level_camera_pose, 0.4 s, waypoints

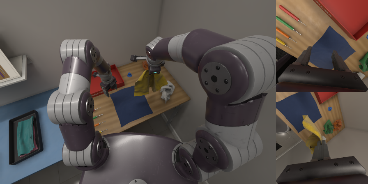R 74 479 448, 3 91 42, -10 -42 90, 2. L -185 707 459, 0 100 0, 58 0 82, 68. Base. Head 5 57. Camera 1678, 0 84 54, 100 0 0
R518620362503591542490458590002 L454677365500600500558500582068 B500500500 E500500

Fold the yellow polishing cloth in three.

R518620362503590543490458590005 L454677365500600501558500582068 B414549555 E501500
